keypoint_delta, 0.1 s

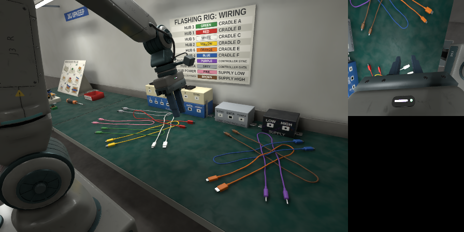R -4 226 551, 20 97 -12, -50 0 -87, 29. Base. Camera 382, -4 40 92, 100 9 0

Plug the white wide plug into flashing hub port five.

R486522524508496470485496488
